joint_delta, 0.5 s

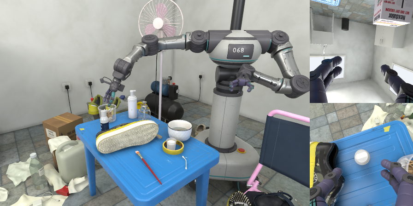R joints 42 88 115 69 75 48 -39, 272 -586 606, 23 -39 -89, -86 -51 0, 50, tips 0 -31 96, 8 30 97, -8 30 97. L joints 39 20 94 132 -32 84 159, 300 -35 695, 91 -36 -21, 37 93 0, 50, tips 0 31 96, 8 -30 97, -8 -30 97. Torso joints 76. Camera 1055 -283 904, -93 -11 -35, -12 99 0

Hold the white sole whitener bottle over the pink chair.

R504393485328526451412492t500503500i500496500m500496500 L500500500500500500500501t500500500i500500500m500500500
